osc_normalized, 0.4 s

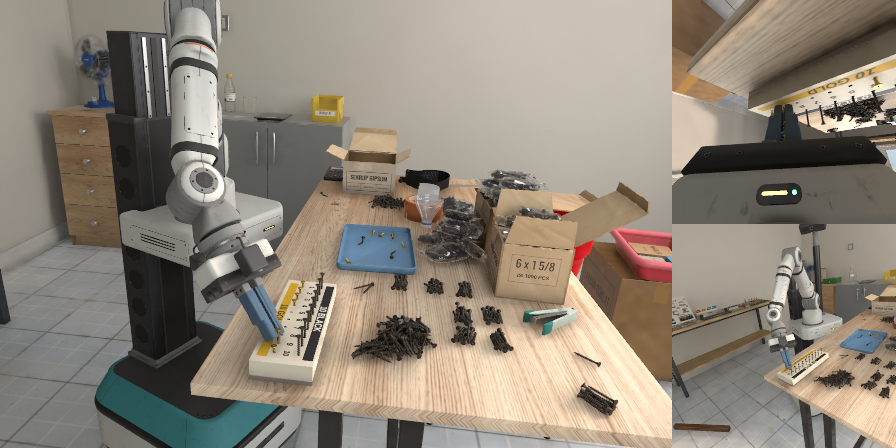R 594 -406 46, 65 -5 -76, 9 100 1, 2. Base. Camera 969 -876 412, -48 81 -33, 85 52 4

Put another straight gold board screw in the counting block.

[0.000, 0.000, 0.000, -0.011, 0.008, 0.000, 0.77, 0.000, 0.000, 0.000]
